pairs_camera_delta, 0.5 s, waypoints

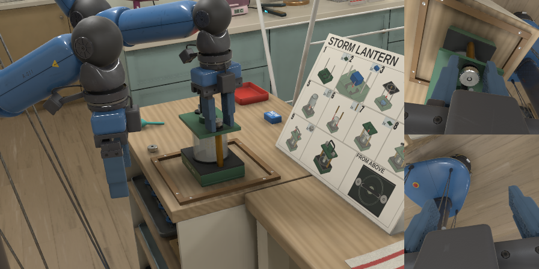R -135 66 817, 9 91 40, 10 39 -92, 94. L 37 -26 1036, 8 91 40, -85 27 -45, 35. Base. Camera 539, -8 -91 -40

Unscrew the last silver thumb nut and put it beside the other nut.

R: position x=+0 y=+0 z=+0 | L: position x=-8 y=+1 z=+0 rotation rx=+4.7 ry=+54.9 rz=+24.3 grip=-20 | base forward=+0 left=+0 turn_left=+0.0
